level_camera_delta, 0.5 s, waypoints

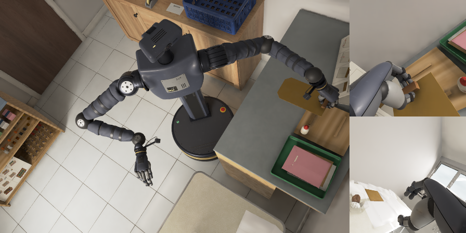R -503 1427 236, 12 71 -70, 12 -71 -70, 46, tips 15 16 124, 24 77 125, 6 78 125, -10 40 66, -21 39 60. L 407 1484 593, -1 100 0, -84 -1 55, 15, tips 15 -32 124, 24 -62 125, 6 -62 125, -10 -43 56, -22 -41 51. Base. Camera 2454, -23 90 37, 97 25 0

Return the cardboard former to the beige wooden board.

R500532500500500500499t500500499i500500500m500500499r500500500l500500500 L500532500500500500485t502484495i499506499m500508497r500500500l501501501 B500500500
